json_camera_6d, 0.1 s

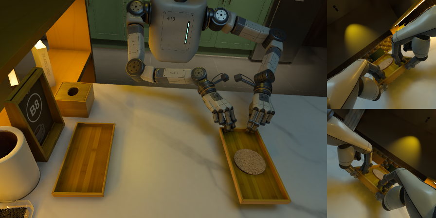R 230 70 832, 21 96 20, 35 12 -93, 0, tips 19 41 122, 25 60 125, 5 52 124, -10 41 57, -22 41 51. L 318 73 839, -26 95 17, 15 -13 98, 0, tips 18 -42 122, 25 -60 125, 8 -55 125, -10 -42 57, -22 -41 51. Camera 628, 9 -75 -65
{"right": {"position": [0.230, 0.070, 0.832], "rotation": [0.914, -0.266, 0.306, 0.346, 0.119, -0.931], "gripper": 0.000, "thumb": [0.019, 0.041, 0.122], "index": [0.025, 0.060, 0.125], "middle": [0.005, 0.052, 0.124], "ring": [-0.010, 0.041, 0.057], "little": [-0.022, 0.041, 0.051]}, "left": {"position": [0.318, 0.073, 0.839], "rotation": [-0.953, -0.284, 0.105, 0.147, -0.131, 0.980], "gripper": 0.000, "thumb": [0.018, -0.042, 0.122], "index": [0.025, -0.060, 0.125], "middle": [0.008, -0.055, 0.125], "ring": [-0.010, -0.042, 0.057], "little": [-0.022, -0.041, 0.051]}}

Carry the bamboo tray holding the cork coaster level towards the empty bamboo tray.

{"right": {"position": [0.231, 0.066, 0.829], "rotation": [0.910, -0.270, 0.313, 0.351, 0.103, -0.931], "gripper": 0.000, "thumb": [0.019, 0.072, 0.104], "index": [0.021, 0.041, 0.116], "middle": [0.005, 0.036, 0.114], "ring": [-0.010, 0.042, 0.056], "little": [-0.022, 0.042, 0.050]}, "left": {"position": [0.317, 0.070, 0.837], "rotation": [-0.952, -0.287, 0.110, 0.151, -0.124, 0.981], "gripper": 0.000, "thumb": [0.021, -0.073, 0.104], "index": [0.021, -0.041, 0.117], "middle": [0.004, -0.037, 0.114], "ring": [-0.011, -0.042, 0.057], "little": [-0.022, -0.042, 0.051]}}
